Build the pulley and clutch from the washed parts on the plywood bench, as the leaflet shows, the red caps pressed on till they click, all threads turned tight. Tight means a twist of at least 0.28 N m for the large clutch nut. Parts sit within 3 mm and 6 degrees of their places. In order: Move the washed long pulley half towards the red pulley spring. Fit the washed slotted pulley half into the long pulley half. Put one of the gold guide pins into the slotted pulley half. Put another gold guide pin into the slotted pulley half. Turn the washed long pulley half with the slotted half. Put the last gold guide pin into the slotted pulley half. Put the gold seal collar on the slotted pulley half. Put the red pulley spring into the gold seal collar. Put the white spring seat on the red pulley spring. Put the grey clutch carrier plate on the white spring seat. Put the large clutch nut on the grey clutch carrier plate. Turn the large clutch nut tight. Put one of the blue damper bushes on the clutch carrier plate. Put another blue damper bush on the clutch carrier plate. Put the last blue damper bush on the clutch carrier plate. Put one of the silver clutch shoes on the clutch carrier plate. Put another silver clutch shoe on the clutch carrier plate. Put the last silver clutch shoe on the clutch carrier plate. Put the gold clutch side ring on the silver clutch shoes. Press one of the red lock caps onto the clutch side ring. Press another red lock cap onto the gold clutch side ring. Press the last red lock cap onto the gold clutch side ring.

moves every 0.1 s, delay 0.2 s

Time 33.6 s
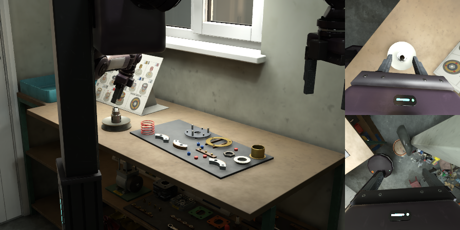C518 R578564465500600500533500406110e535447511 L436637713463593507520500598057e428577623

L516498506499516500500
L519498507499519501500
L522498507499522502500
L524498507498524502500
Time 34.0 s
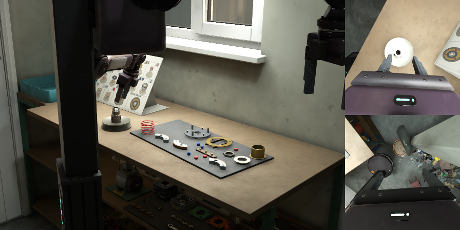C518 R578564465500600500533500406110e535447511 L442636716465593513540502591057e428577625

L527497507498527502500e503501504
L531497507498530503500e504501504
L534498505498531505500e502499506
L536497504499533506500e500498507
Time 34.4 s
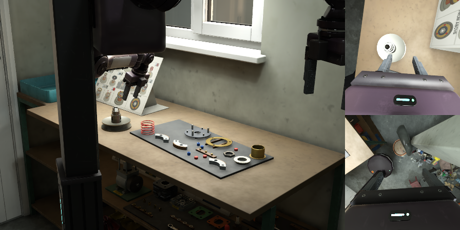C518 R578564465500600500533500406110e535447511 L454636719469592524572507569057e429577627

L537497502499536506500e500499506
L539498500499538507500e500499506
L541498498499539509500e501498508
L543497496500540510500e501498508
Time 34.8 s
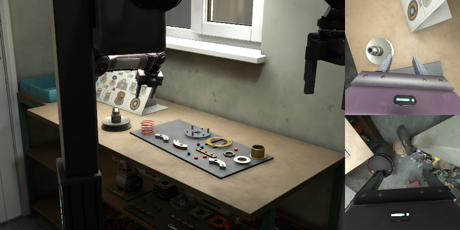C518 R578564465500600500533500406110e535447511 L471635721476590537596516523057e428576629

L544497493501542511500e501498507
L544498489501543512500e500498507
L544499485502543513500e500498507
L544499482504544514500e501498507
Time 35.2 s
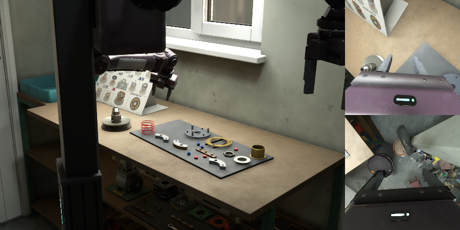C518 R578564465500600500533500406110e535447511 L490634718489587549588532464057e429575633

L543499478505545514500e501498507
L541500475505545515500e500498508
L538502472507544516500e501498508
L537502469508544516500e501497507
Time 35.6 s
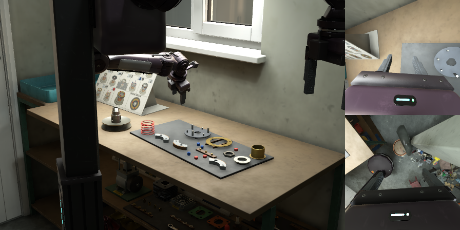C518 R578564465500600500533500406110e535447511 L510634710506583556538550422057e428574636

L535502466509544516500e501497507
L531502464510543515500e501497507
L527503462511542515500e500498506
L524504460513541515500e501498506
